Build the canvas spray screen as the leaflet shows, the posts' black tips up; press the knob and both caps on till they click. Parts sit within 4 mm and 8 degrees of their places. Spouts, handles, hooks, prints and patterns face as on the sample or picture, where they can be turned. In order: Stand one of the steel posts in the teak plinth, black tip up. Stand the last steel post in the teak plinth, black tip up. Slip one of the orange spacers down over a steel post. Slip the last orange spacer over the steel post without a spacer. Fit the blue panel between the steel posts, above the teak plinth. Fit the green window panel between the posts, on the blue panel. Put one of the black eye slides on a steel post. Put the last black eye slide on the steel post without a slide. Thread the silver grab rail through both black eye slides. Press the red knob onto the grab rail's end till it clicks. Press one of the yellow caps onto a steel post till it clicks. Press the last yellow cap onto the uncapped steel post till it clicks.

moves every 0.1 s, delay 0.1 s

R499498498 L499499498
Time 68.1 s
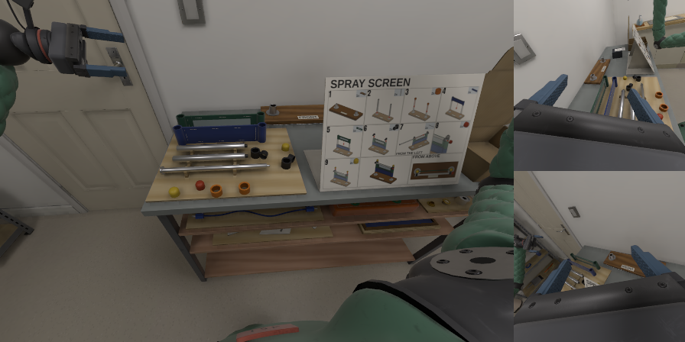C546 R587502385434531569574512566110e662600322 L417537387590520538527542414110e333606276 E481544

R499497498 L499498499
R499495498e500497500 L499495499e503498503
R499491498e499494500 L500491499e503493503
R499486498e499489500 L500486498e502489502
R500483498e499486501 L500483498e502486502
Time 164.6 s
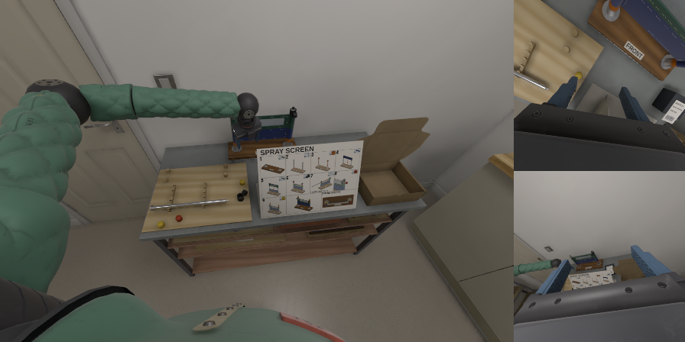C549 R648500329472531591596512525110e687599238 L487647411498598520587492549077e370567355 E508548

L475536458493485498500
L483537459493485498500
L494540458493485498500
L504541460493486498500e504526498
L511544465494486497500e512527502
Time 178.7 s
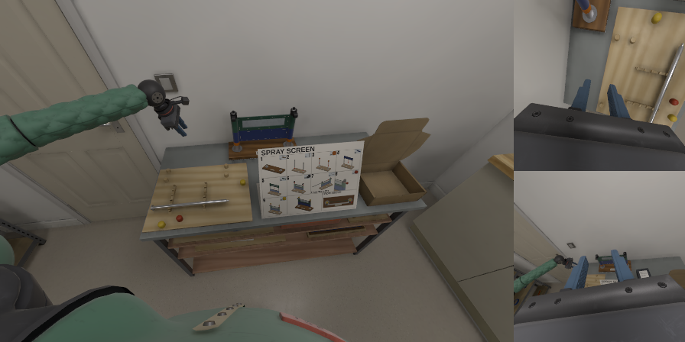C549 R559489347465535587593510534043e672552299 L418636423521594527508526404032e327575309 E508548

R446517511499492498500 L461516471505500495500
R447521511499492498500 L468513476504500497500
R449524511499493498500 L479508484503500498500
R450529511499493498500 L490504491502500499500
R451533510498492498500
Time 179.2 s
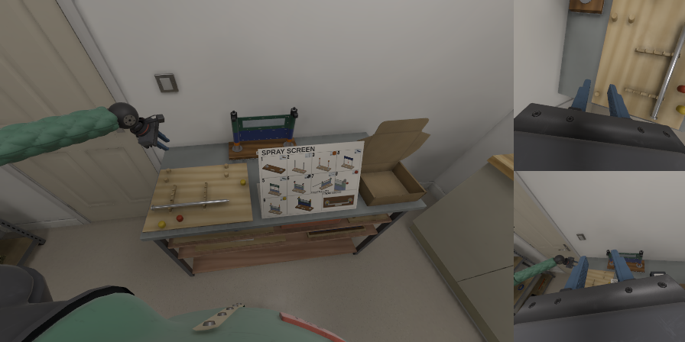C549 R528501355455539580588506546043e652554323 L400645411527590535510534406032e316570288 E508548

R454536508498492498500
R457538505499493498500
R459542502500493498500 L501497498
R461543501499492499500
R463547500499492499500e480534509
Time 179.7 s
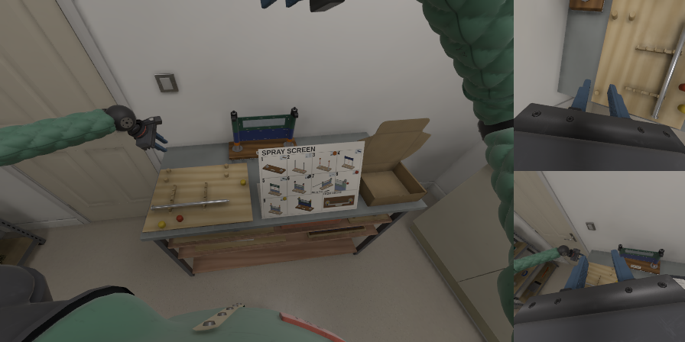C549 R507519358448542574583504556043e640563331 L400645410527590535510534406032e316569287 E508548

R465547500499493499500e483534507
R468549499500493498500e482538505
R469550498499492498500e482541503
R470552497499492498500e485541500
R470552496499492499500e485540498
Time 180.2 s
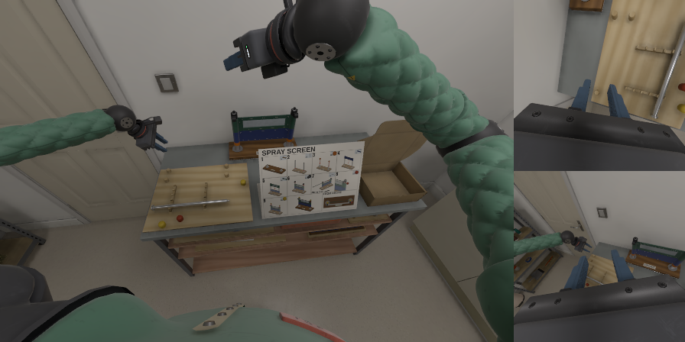C549 R487547359439546564573503568043e629584335 L400645410527590535510534406032e316569287 E508548

R472552495500492499500e486539496
R473553495500492499500e487539494
R474552495500493499500e488538493
R474553495499493499500e487537492
R474554495499492499500e488535491
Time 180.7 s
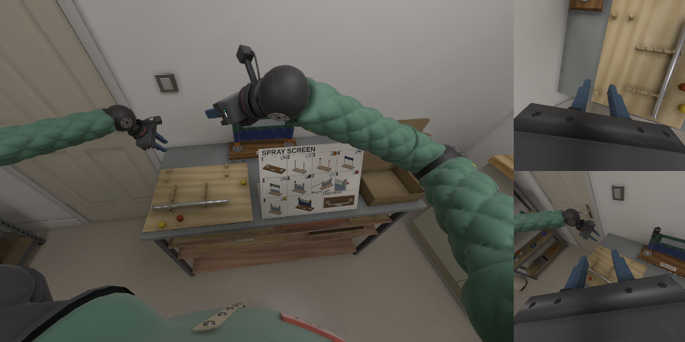C549 R474571358432547556565502576043e624599333 L400645410527589535510534406032e316569287 E508548

R474554494500492499500e489533491
R475553494500493499500
R476553494500493499500
R476552494500492499500e489527490
R476553494500492499500e489523491
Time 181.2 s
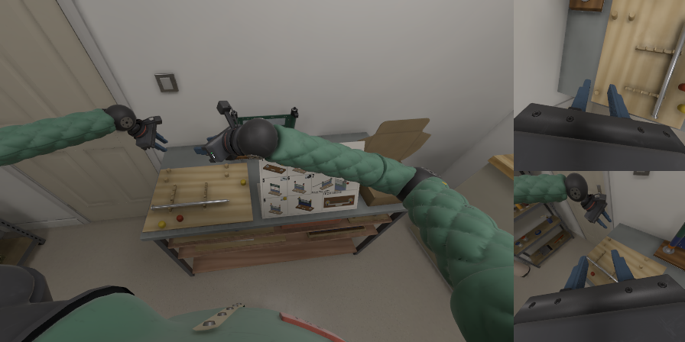C549 R460600356426549547554501584043e618616328 L400645410527589535510534406032e316569287 E508548

R476554494500492499500e488522492
R476553494500492500500e487521493
R475554493500492500500e485520494
R476553493500493500500e484517495
R476553493500493500500
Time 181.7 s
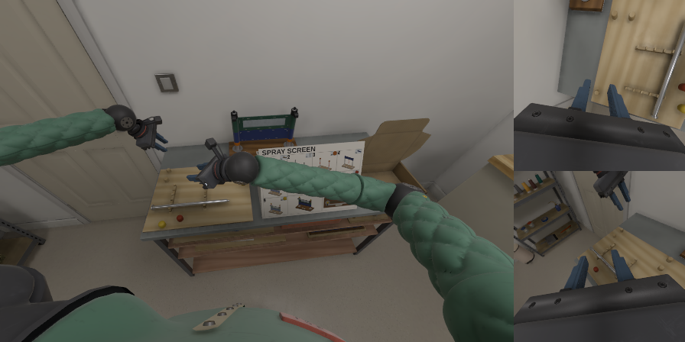C549 R447628354421550536542500591043e613628324 L400645410527589535510534406032e316569287 E508548

R476553493500492500500
R476554493500492500500e480511500
R476554494500492500500e480507503
R476553494500492500500e477505505
R476554494500492500500e475504506
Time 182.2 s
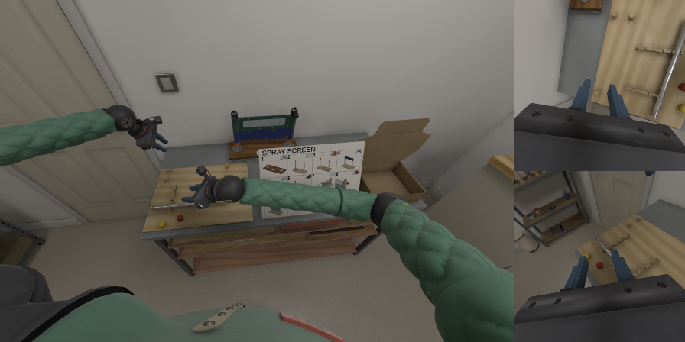C549 R434656351417550525529500596043e605636321 L400645410527589535510534406032e316569287 E508548

R476552495501493500500e473501509
R477549495500493500500
R481540496500495500500
R487527498500497500500
R494513498
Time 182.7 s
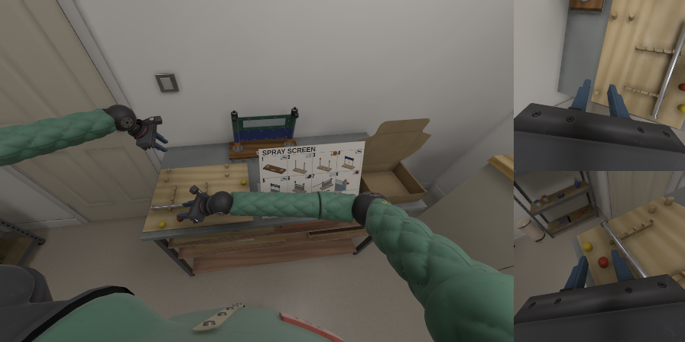C549 R421684349415550514516500599043e592639323 L401645410527589535510534406032e317569287 E508548

hold
hold
hold
R500498499
hold
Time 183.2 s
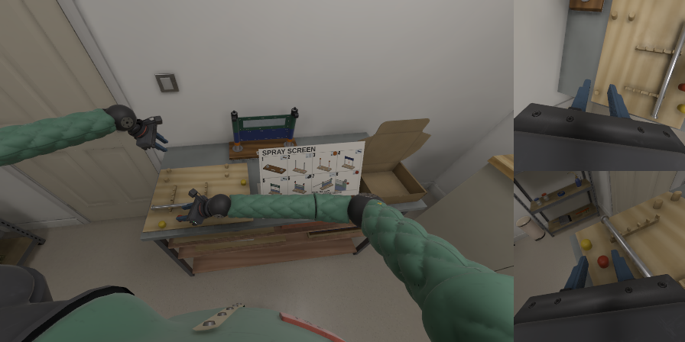C549 R420686349414550513516500599043e591639324 L401645410527589535510534406032e317569287 E508548

hold
R501497498 L502498498
hold
L502498498
hold
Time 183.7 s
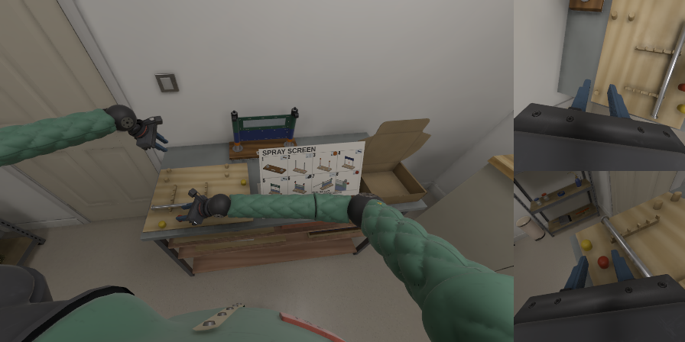C549 R420685349415550514516500599043e591639324 L401645410527589535510534406032e317569287 E508548

hold
R497505499
R494513500e487498505
R491520500
R490523502
R490521500
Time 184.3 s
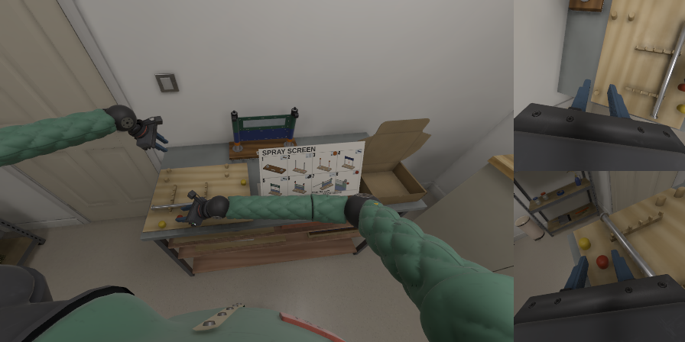C549 R418690350414550513516500599043e588640324 L401645410527589535510534406032e317569287 E508548

R492515500
R496507499
hold
hold
R501499499501500500460
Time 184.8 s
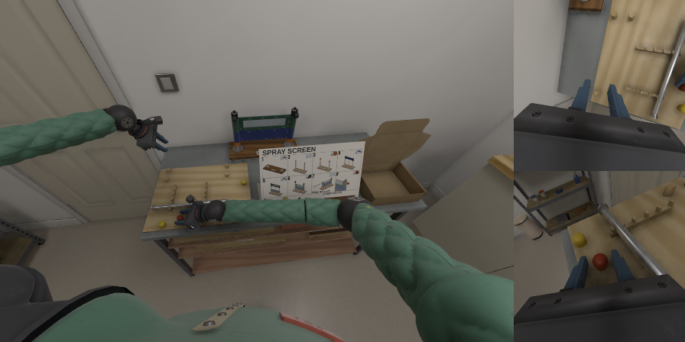C549 R415698351415550513516500599043e584643322 L401645410527589535510534406032e317569287 E508548

R501499499501500500460
R500498498500500500460
R500498498500500500463
hold
hold
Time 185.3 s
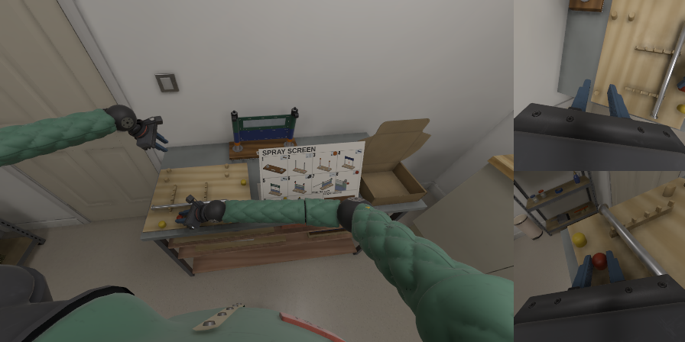C549 R414698350415550514516500599026e583643322 L401645410527589535510534406032e317569287 E508548

R501498499
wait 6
R502498498
hold
hold
hold
R501493499
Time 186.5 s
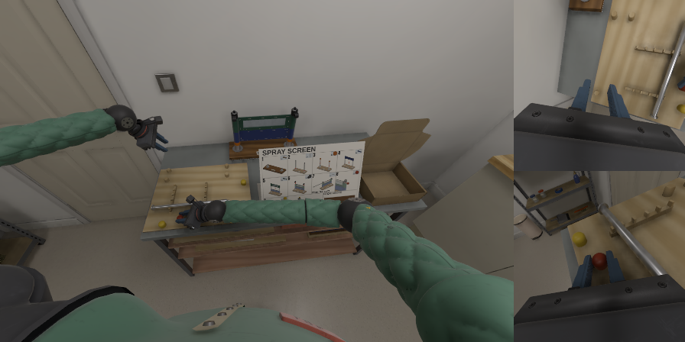C549 R415698350415550514516500599026e584643322 L401645410527589535510534406032e317569287 E508548

R501486499499500500500
R503476502494503500500e499485513
R505468504488506500500
R508465508485508499500
R510465512483508499500
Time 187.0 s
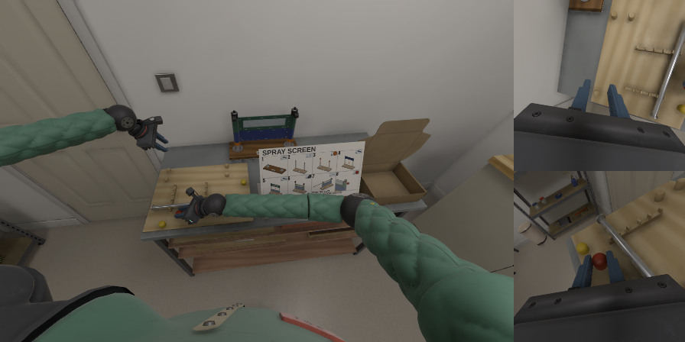C549 R417686353416552513523513597026e587639325 L401645410527589535510534406032e317569287 E508548

R513466516482509499500
R514467517482510499500e505483511
R515469518483511499500e505485510
R515469519484510499500
R515470520483510499500
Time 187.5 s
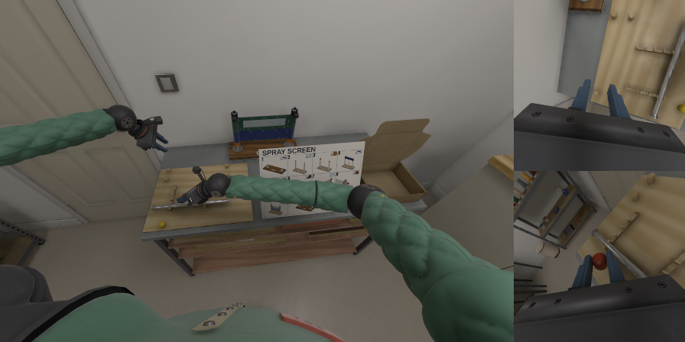C549 R423672361419557511538538584026e590634328 L401645410527589535510534406032e317569287 E508548

R515471520483511498500
R516472520483511498500
R516471520484511498500
R516471521484511498500
R516471521484512498500
